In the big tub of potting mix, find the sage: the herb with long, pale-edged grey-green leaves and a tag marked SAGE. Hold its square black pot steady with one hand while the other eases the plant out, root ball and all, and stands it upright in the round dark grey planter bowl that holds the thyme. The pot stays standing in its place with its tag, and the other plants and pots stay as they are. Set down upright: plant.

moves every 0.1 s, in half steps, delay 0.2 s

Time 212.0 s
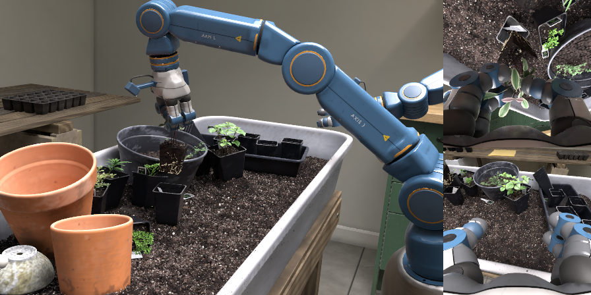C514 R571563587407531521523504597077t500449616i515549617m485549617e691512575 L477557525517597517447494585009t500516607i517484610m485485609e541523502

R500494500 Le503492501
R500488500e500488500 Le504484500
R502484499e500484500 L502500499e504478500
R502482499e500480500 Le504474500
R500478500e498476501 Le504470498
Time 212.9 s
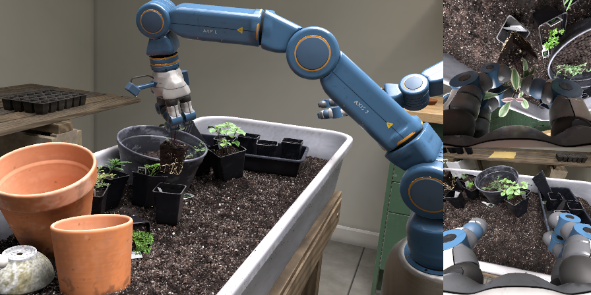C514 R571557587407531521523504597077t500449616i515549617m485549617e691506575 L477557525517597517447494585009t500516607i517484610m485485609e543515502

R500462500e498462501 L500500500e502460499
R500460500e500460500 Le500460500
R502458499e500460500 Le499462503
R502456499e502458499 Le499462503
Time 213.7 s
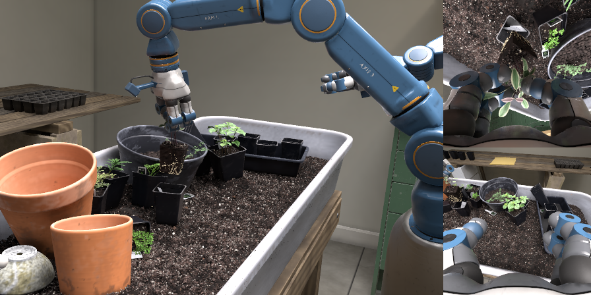C514 R571539587407531521523504597077t500449616i515549617m485549617e691489574 L477557525517597517447494585009t500516607i517484610m485485609e544498502

R500460500e500462500 Le495468503
R502462499e501462502 Le495468503
R502462499e501462502 Le493468504
R500462500e499460503 L500498500e493470504
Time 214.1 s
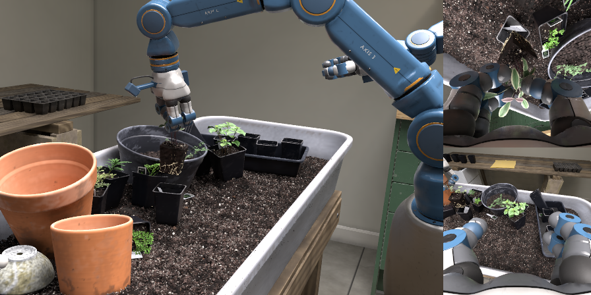C514 R571530587407532521523504597077t500449616i515549617m485549617e691480574 L477557525517597517447494585009t500516607i517484610m485485609e543490502

R500464500e497462504 Le492470502
R500466500e498464505 Le492470502
R501468497e498466505 Le493472504
R501472497e499470503 Le493476504
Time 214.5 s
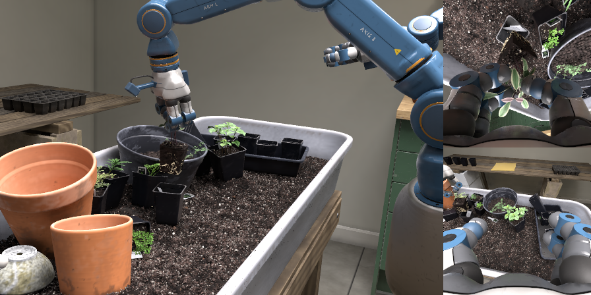C514 R571522587407531521523504597077t500449616i515549617m485549617e691471574 L477557525517597517447494585009t500516607i517484610m485485609e541484503

R500476500e498476501 L500496500e495482503
R500480500e500480500 Le496486502
R502484499e500484500
R502488499e500488500
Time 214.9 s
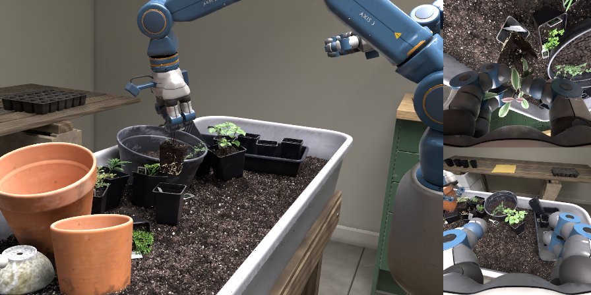C514 R571516587407532521523504597077t500449616i515549617m485549617e691464575 L477557525517597517447494585009t500516607i517484610m485485609e540478504

R500492500e500494500
Re500498500
hold
hold
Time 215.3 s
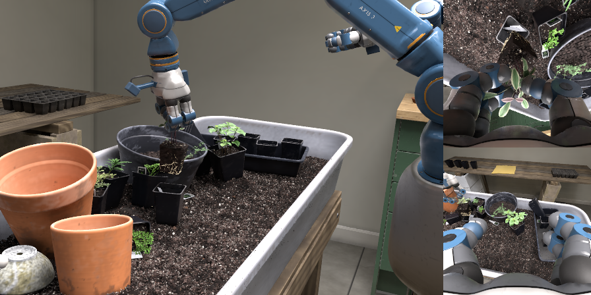C514 R571513587407532521523504597077t500449616i515549617m485549617e691462575 L477557525517597517447494585009t500516607i517484610m485485609e539477504

L501486497500506500500
L503474496500514500500
R502498499 L505472497500522500500
L504476500500528500500
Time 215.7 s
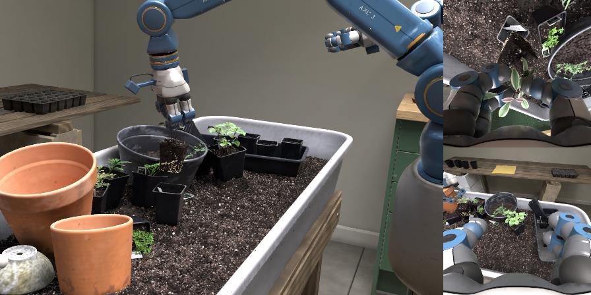C514 R571513587407532521523504597077t500449616i515549617m485549617e691462575 L477555525517597516450494586009t500516607i517484610m485485609e539476504

L504478500499534498500
L505480502497536499500
L506482503498536501500
L506482503498538501500
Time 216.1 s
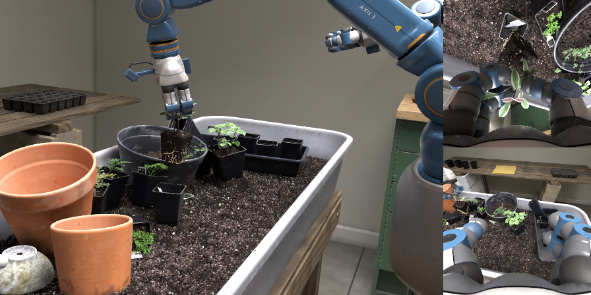C514 R571513587407531521523504597077t500449616i515549617m485549617e691462575 L478550525521597511471495596009t500516607i517484610m485485609e539476504

L510484506498538501500
L512486509498536501500
L513488511498536501500
L513488516498536501500
